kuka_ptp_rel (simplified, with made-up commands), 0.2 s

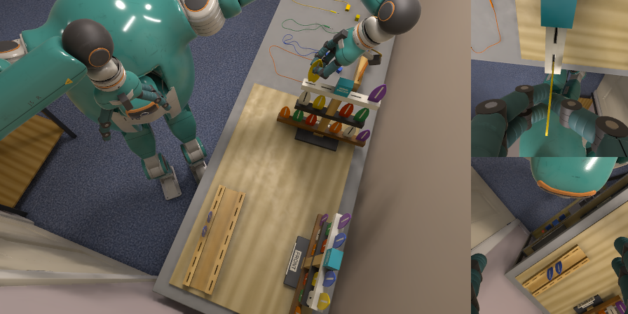R joints 123 45 -60 118 124 -97 4, 263 -16 380, 0 0 -100, -19 98 0, 126, tips 0 -75 146, 12 74 147, -12 74 147. L joints 89 110 -67 96 -49 114 -26, 287 451 344, -34 -29 -89, 73 -68 -6, 0, tips 0 7 145, 12 -6 146, -12 -7 146. Torso joints 469. Base. Camera 664 57 985, -34 15 -93, 41 91 -1

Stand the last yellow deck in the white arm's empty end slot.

L: PTP_REL {A1 -0.55, A2 0.39, A3 -0.36, A4 0.40, A5 0.03, A6 -1.05, A7 0.18}
